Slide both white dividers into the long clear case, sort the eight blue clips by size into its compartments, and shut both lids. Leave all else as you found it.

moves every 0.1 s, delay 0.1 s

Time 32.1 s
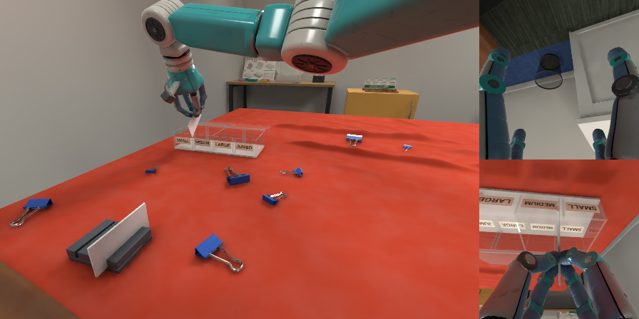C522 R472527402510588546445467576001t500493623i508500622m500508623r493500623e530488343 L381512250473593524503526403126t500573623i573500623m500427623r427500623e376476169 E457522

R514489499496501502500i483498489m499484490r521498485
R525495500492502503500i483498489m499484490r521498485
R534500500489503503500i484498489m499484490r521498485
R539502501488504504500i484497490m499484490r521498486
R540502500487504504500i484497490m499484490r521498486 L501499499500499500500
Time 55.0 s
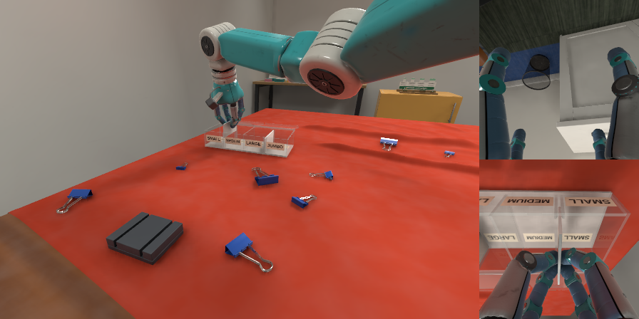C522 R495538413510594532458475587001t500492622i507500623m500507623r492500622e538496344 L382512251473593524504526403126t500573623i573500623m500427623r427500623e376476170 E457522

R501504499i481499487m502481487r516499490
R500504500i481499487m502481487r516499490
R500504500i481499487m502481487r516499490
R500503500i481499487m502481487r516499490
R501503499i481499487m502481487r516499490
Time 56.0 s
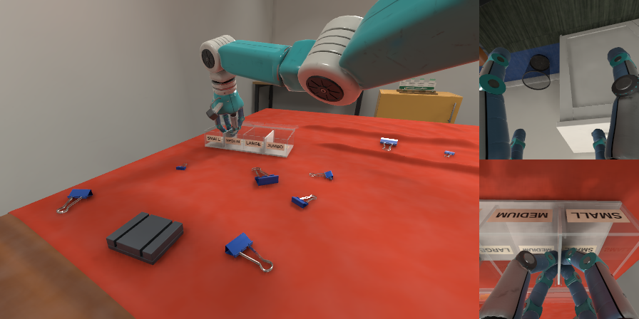C522 R495545414510594532458475587001t500492622i507500623m500507623r492500622e538499343 L382512251473593524504526403126t500573623i573500623m500427623r427500623e376476170 E457522

Ri481499487m502481487r516499490
Ri481499487m502481487r516498490
Rt500510494i485499491m502485491r512499493
R501499500t500503498i495500497m501495497r504500498
Rt500499500i501500500m500501500r499500500
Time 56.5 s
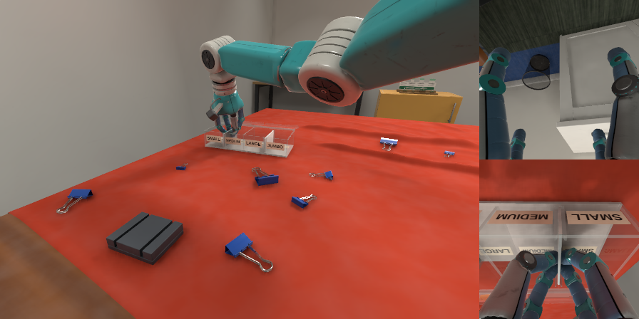C522 R495545413510594532458475587001t500492622i507500623m500507623r492500622e538499343 L382512251473593524504526403126t500573623i573500623m500427623r427500623e376476170 E457522

Rt500498500i502500500m500502500r498500500
Rt500497500i503500500m500503500r497500500
Rt500496500i504500500m500504500r496500500
Rt500487500i514500500m500514500r487500500
hold
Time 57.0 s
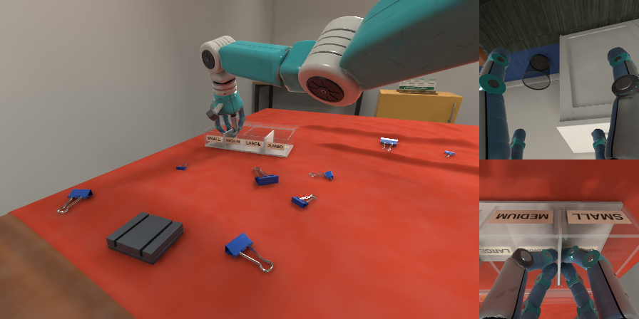C522 R495545414510594532458475587009t500488623i511500623m500511623r489500623e538499343 L382512251473593524504525403126t500573623i573500623m500427623r427500623e376476170 E457522

Rt500492500i509500500m500509500
Rr496500500
Ri501500500
hold
hold
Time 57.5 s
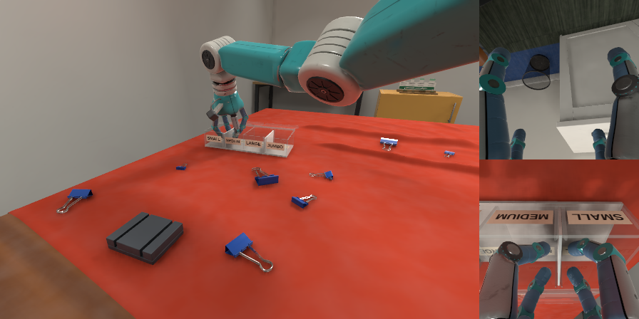C522 R495545414510594532458475587032t500477623i523500623m500522623r477500623e538499343 L382512251473593524504526403126t500573623i573500623m500427623r427500623e376476170 E457522

hold
R500497499
R500490499
R501483499
R502480498500499500500
R503480495500497501500
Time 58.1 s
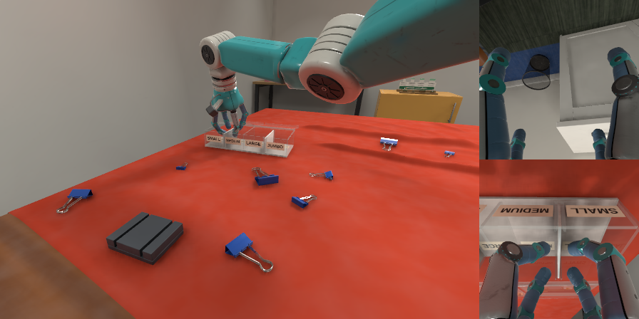C522 R495540413510594532458475587032t500477623i523500623m500523623r477500623e539497343 L382512251473593524504526403126t500573623i573500623m500427623r427500623e376476170 E457522

R506484485499491502500
R511488474498484503500
R516489463498479504500
R518489456497476504500
R519492456497474504500
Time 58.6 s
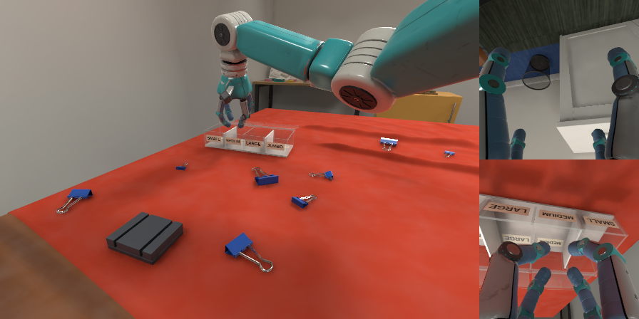C522 R499533403499595531441474577032t500477623i523500623m500523623r477500623e554503343 L382512251473593524504525403126t500573623i573500623m500427623r427500623e376476170 E457522

R518495459497473505500
R517498458497472505500
R518499457497473505500
R518499456496473505500
R518499456496473505500
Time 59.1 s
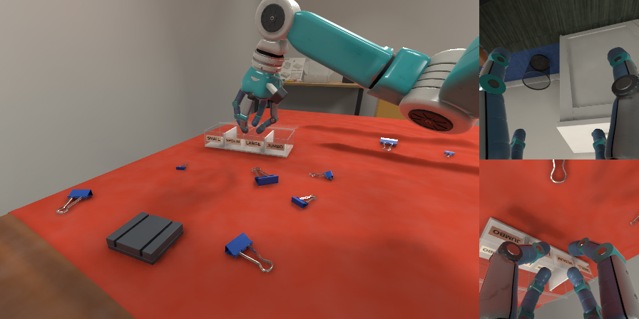C522 R509531377475595520412469536032t500477623i523500623m500523623r477500623e583510336 L382512251473593524504525403126t500573623i573500623m500427623r427500623e376476170 E457522

R518500456497473505500
R518500457497473505500
R517502460497473505500
R516504461497473505500
R516509459497473504500
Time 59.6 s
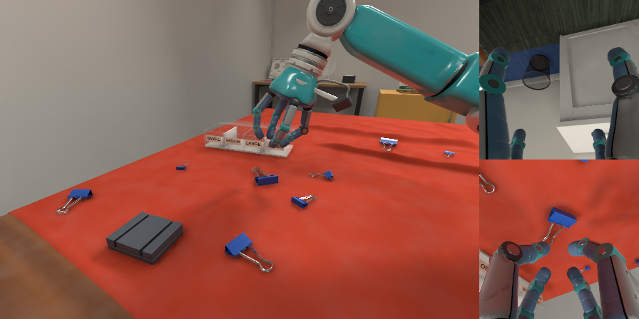C522 R518532356462593501407462495032t500477623i523500623m500523623r477500623e597512327 L382512251473593524504525403126t500573623i573500623m500427623r427500623e376476170 E457522

R517513458497474504500
R515515463497476504500
R512515471497480504500e511512481
R508514482498487503500
R505511490499493501500
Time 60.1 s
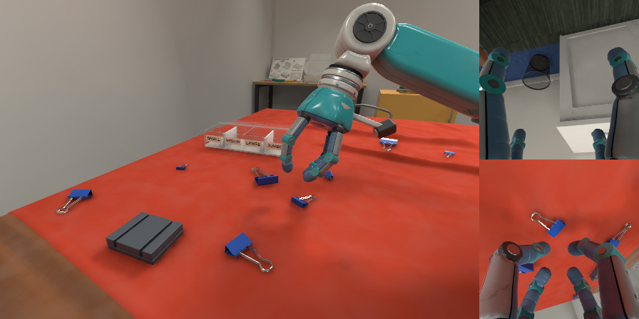C522 R526540334460589477424454455032t500477623i523500623m500523623r477500623e608518315 L382512251473593524504525403126t500573623i573500623m500427623r427500623e376476170 E457522

R502506495
hold
R500499500500500500500
hold
Rt500508501i506500500m500508500r495500501
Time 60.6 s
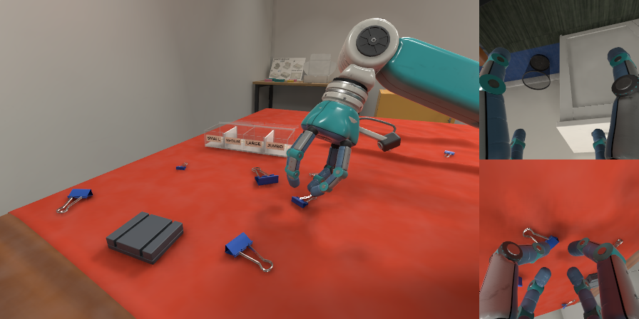C522 R527542333460588475426453452032t500477623i523500623m500523623r477500623e608518314 L382512251473593524504526403126t500573623i573500623m500427623r427500623e376476170 E457522

Rt500513499m500512502
Rt500520491m500515503
Rt500525482i502500500m500515502
Rt500522481m500515501
Rt500517484m500515500
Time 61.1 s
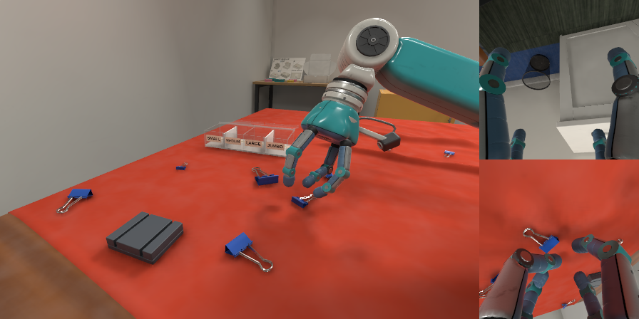C522 R527542333460588475426453452025t500499615i528500623m500537626r473500623e608518314 L382512251473593524504526403126t500573623i573500623m500427623r427500623e376476170 E457522

Rt500513486m500515499
Rt500512483m500515498
Rt500508486m500515497
Rt500504492m500515496
Rt500500496m500515496
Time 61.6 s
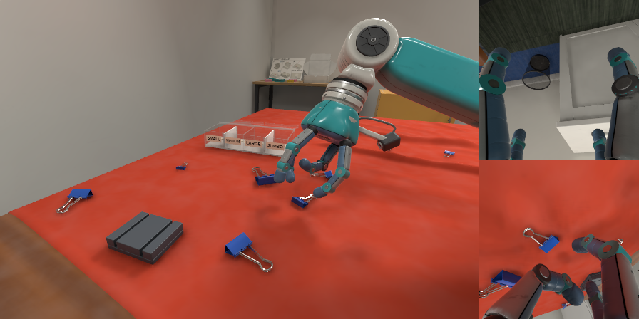C522 R527542333460588475426453452025t500523587i528500623m500562624r473500624e608518314 L382512251473593524504526403126t500573623i573500623m500427623r427500623e376476170 E457522

Rt500500498m500515495
Rt500500498m500515494
Rt500500499m500514493
R499501500m500514492
R498503500t500500501m500511493
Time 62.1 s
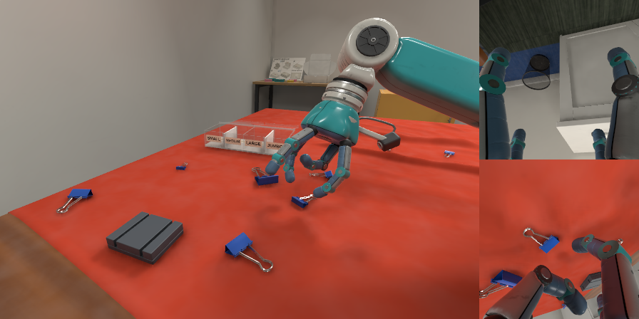C522 R527542333460588475426453452045t500523584i528500623m500582617r473500624e608518314 L382512251473593524504526403126t500573623i573500623m500427623r427500623e376476170 E457522

R498504500500499500500m500509494
R498504500t500500501m500507495
R498504500m500506496
R498504500m500504497
R499504500
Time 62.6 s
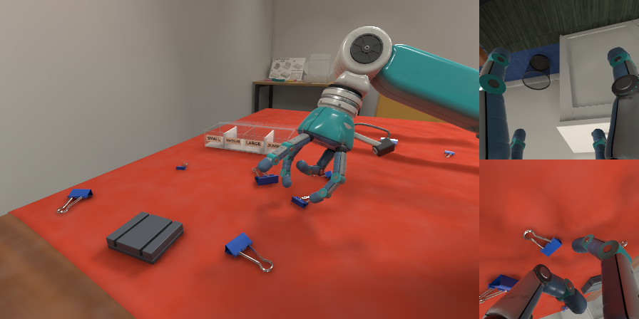C522 R526545333461588474426453452060t500523585i528500623m500597608r473500624e607519314 L382512251473593524504526403126t500573623i573500623m500427623r427500623e376476170 E457522

R500504500t500500499m500501499
R500504500m500502498
R500504500t500500499m500503497
R499505500m500502498
R500505499
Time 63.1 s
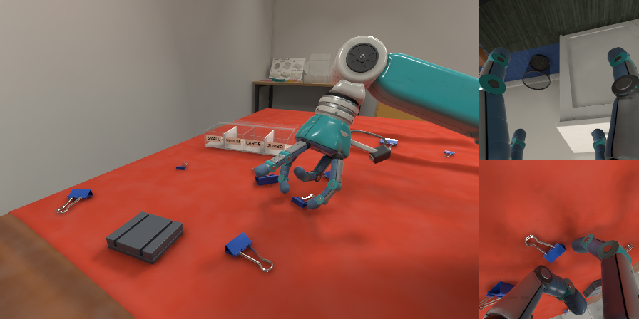C522 R525548333461588474426453452063t500523584i528500623m500599605r473500624e607520313 L382512251473593524504526403126t500573623i573500623m500427623r427500623e376476170 E457522

R500504499t500500501
R500504500
R501499500r498500500
hold
Rt500500499r497500500
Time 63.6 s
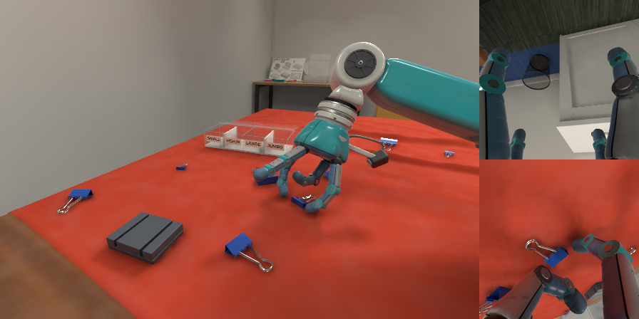C521 R525549333461588474426453452063t500523585i528500623m500600605r472500623e607521313 L382512251473593524504526403126t500573623i573500623m500427623r427500623e376476170 E457522

R500498499t500500498r498500500
hold
Rr501500500
Rt500500501
R500496500
R500495500
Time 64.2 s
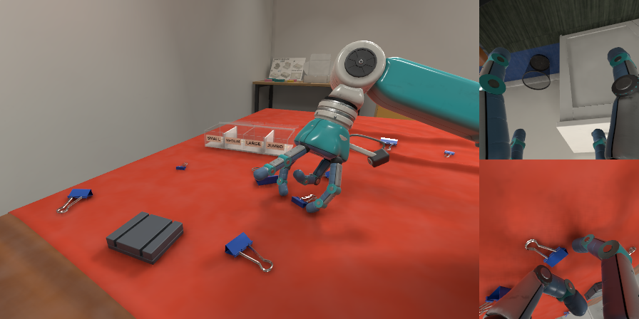C522 R525549333461588474426453452063t500523583i528500623m500600605r471500623e607521313 L382512251473593524504526403126t500573623i573500623m500427623r427500623e376476170 E457522

Rt500500501
Rt500500501
hold
Rt500500499
R502499499
R504499499
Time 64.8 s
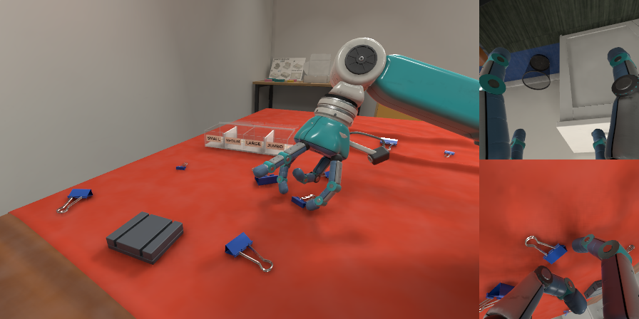C522 R525548333461588474426453452063t500523584i528500623m500600605r472500623e607520313 L382512251473593524504526403126t500573623i573500623m500427623r427500623e376476170 E457522

R504499499
hold
Rt500500501
hold
Rt500500501
Ri494500501r506500501
hold
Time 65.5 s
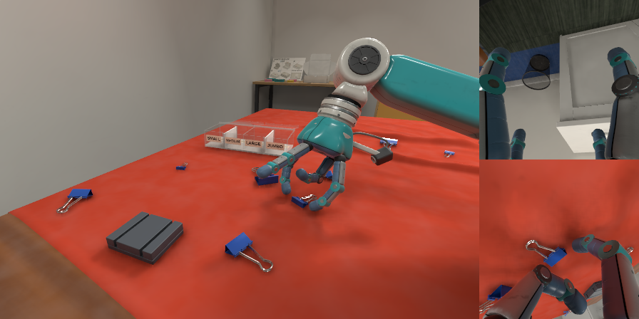C522 R526548333461588474426453452063t500523585i528500623m500600605r472500623e608520312 L382512251473593524504526403126t500573623i573500623m500427623r427500623e376476170 E457522

Rt500500499i494500501r506500501
Rt500499498i494500501r506500501
Ri494500501r506500501
Ri493500500r507500500
Ri491500499r509500499
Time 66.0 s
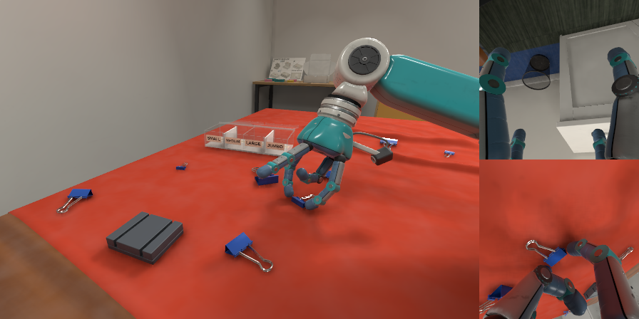C522 R526548333461588474426453452064t500523583i519500625m500600605r480500625e608520312 L382512251473593524504526403126t500573623i573500623m500427623r427500623e376476170 E457522

Rt500501501i492500498r509500498
Ri489500496r510500497
Rt500501501i489500496r511500496
Rt500500501
Rt500500501i496500499r504500499
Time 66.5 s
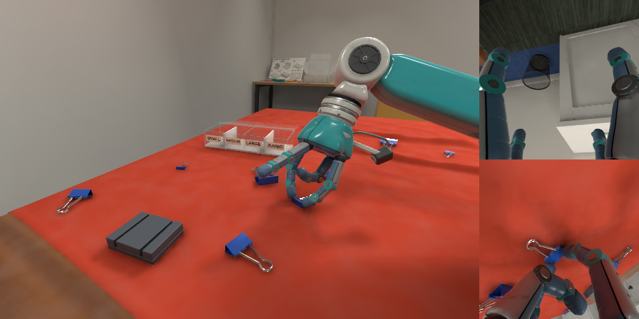C522 R526548333461588475426453452063t500523584i513500624m500600605r487500624e608520313 L382512251473593524504526403126t500573623i573500623m500427623r427500623e376476170 E457522

hold
R500497500
R500491501500502500500
R498485506500506500500
R497482511500512500500
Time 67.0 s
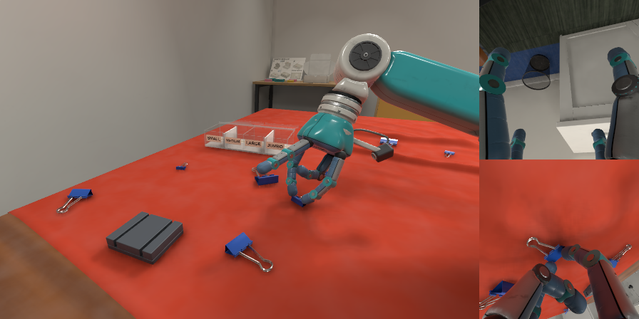C522 R526545334460588475425453454063t500524585i513500625m500600605r487500625e607519314 L382512251473593524504525403126t500573623i573500623m500427623r427500623e376476170 E457522

R495480516500518500500
R494478520500523500500
R493477524500525500500
R492479527500526500500
R491484528500526500500e489498511
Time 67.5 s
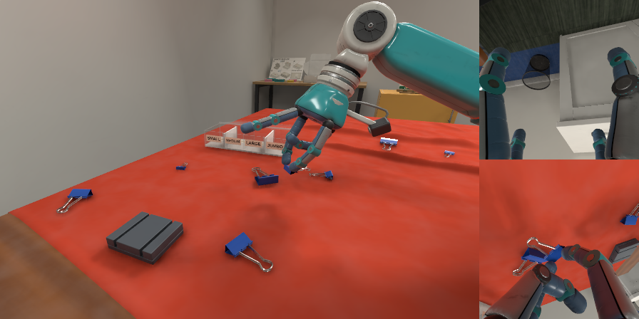C522 R523535343454588490414453482063t500523585i513500625m500600605r487500625e606516317 L382512251473593524504526403126t500573623i573500623m500427623r427500623e376476170 E457522

R491488527500526500500e488500510
R491492527501526500500e488500510
R491495529501526500500
R491496530500526500500
R490497531500526500500
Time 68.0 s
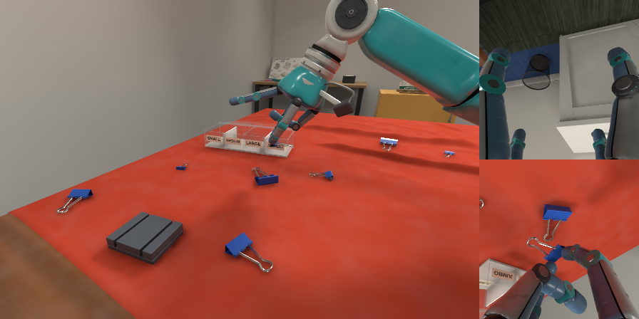C522 R518530360455588513415453525063t500524585i513500625m500600605r487500625e599515324 L382512251473593524504526403126t500573623i573500623m500427623r427500623e376476170 E457522

R490498532501526500500
R490499532501526500500
R490499532501526501500
R489498531501526501500
R490499531500526500500
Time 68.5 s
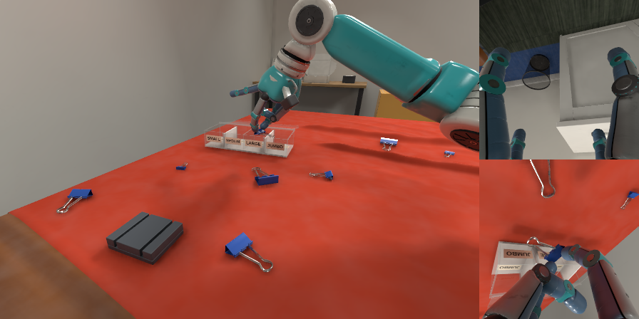C522 R512530378467588533438453563063t500524585i513500625m500600605r487500625e588515331 L382512251473593524504526403126t500573623i573500623m500427623r427500623e376476170 E457522

R490499530500525500500
R490500530500525500500
R490501531501526500500
R490504532501526500500
R489506533501526500500
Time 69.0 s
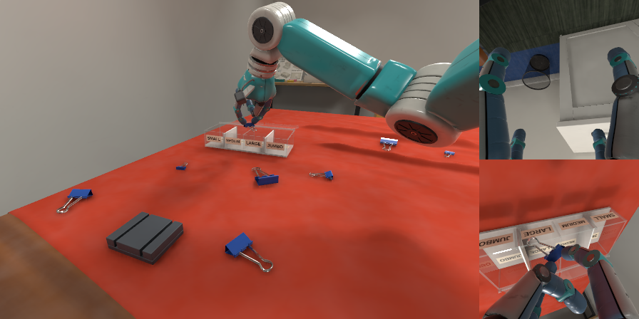C522 R506531397489589545479453586063t500524585i513500625m500600605r487500625e566512339 L382512251473593524504526403126t500573623i573500623m500427623r427500623e376476170 E457522

R490507530501524500500
R492507524501520500500
R495507517500514500500
R498508509500507500500
R499507504501503500500
